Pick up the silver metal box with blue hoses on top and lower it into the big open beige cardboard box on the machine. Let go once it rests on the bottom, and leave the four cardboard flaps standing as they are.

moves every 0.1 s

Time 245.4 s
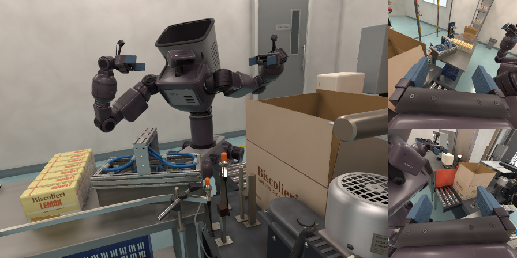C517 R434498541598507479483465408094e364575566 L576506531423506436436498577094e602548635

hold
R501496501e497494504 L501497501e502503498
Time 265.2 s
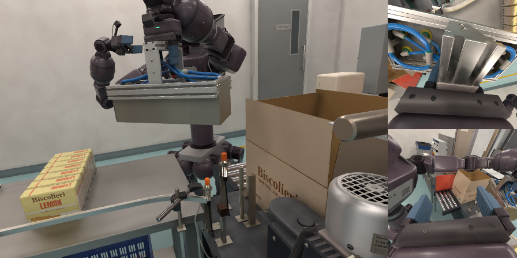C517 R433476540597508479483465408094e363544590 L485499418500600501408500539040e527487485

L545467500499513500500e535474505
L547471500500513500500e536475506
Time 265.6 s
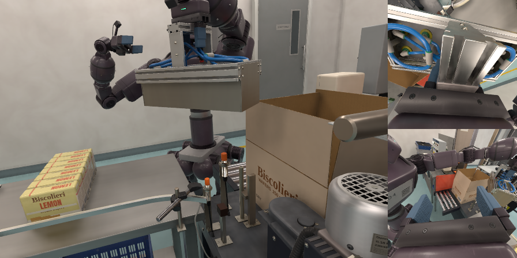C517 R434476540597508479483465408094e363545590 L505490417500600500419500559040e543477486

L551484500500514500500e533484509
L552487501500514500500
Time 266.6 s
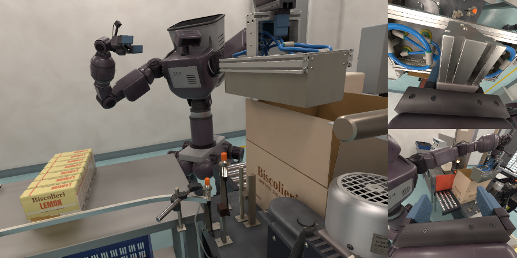C517 R434476540597508479483465408094e363544590 L560488414500600500461500592040e573474493

L545493501500507501500
L539493501499506500500
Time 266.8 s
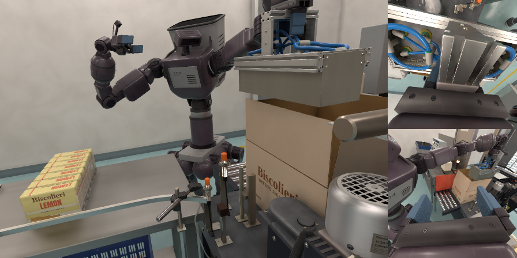C517 R434476540597508479483465408094e363544590 L570488414500600500467500594040e574474494

L533494501499505500500
L529494501500503500500
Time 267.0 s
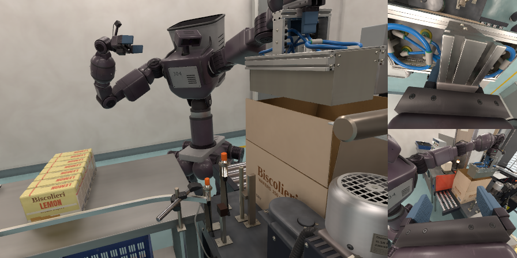C517 R434476540597508479483465408094e363544590 L578488414500600500471500596040e575474495

L523494501500501500500
L518494502500500500500
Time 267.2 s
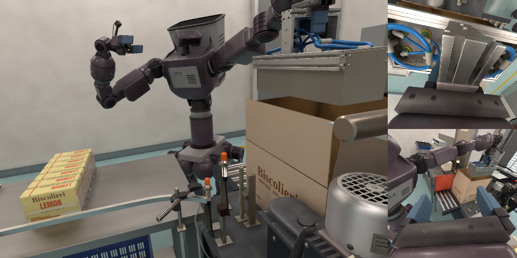C517 R434476540597508479483465408094e363544590 L583488413500600500472500596040e574473494

L512493502
L508493502
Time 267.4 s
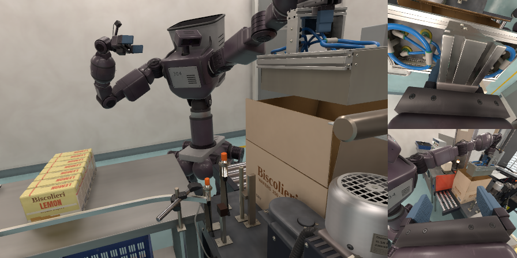C517 R434476540597508479483465408094e363544590 L585488413500600500472500596040e572472494

L502494502
hold
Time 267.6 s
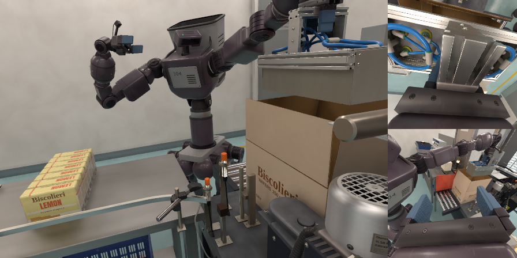C517 R434476540597508479483465408094e363544590 L586488413500600500471500596040e570472493

hold
hold
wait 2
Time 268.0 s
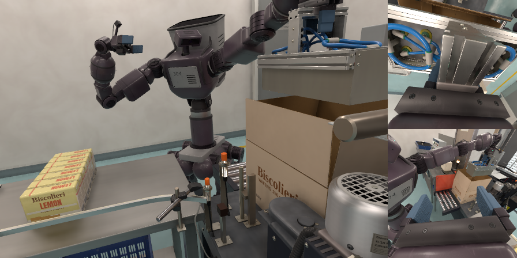C517 R434476540597508479483465408094e363544590 L586488413500600500471500596040e570472493

hold
L497493503
hold
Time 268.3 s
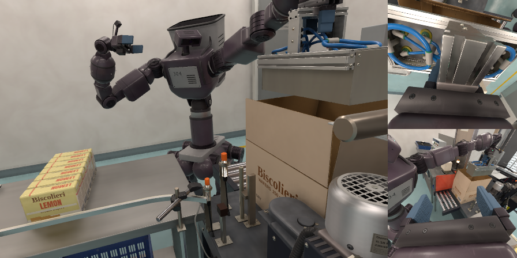C517 R434476540597508479483465408094e363544590 L586488413500600500471500596040e571472493

L498493503500501500500
hold
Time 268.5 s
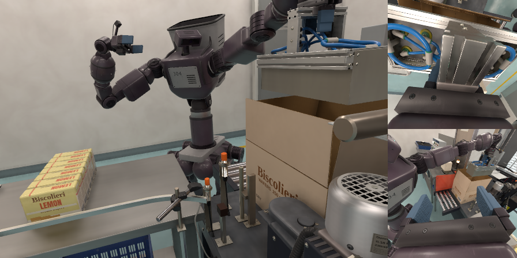C517 R434476540597508479483465408094e363544590 L586488413500600500471500596040e570472493

L499494503
R499500502
